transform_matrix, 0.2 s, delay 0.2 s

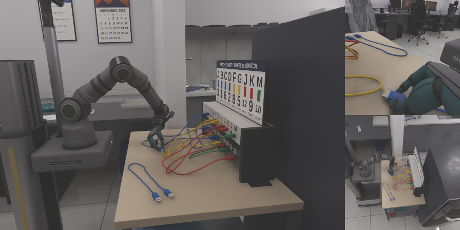R 410 -39 13, 33 -55 -77, -86 -52 0, 3, tips 13 27 104, 14 50 105, 5 37 58. Base. Camera 366 -1004 394, 10 97 -23, 99 -11 -3
matrix: 0.397 -0.856 0.332 0.410 -0.659 -0.517 -0.547 -0.039 0.639 -0.001 -0.769 0.013; gripper: 0.003; thumb: 0.013 0.027 0.104; index: 0.014 0.050 0.105; middle: 0.005 0.037 0.058
base: 0.000 0.000 0.000

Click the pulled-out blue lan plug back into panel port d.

matrix: 0.397 -0.856 0.332 0.411 -0.659 -0.517 -0.547 -0.039 0.639 -0.001 -0.769 0.034; gripper: 0.000; thumb: 0.014 0.042 0.100; index: 0.016 0.034 0.099; middle: 0.005 0.037 0.055
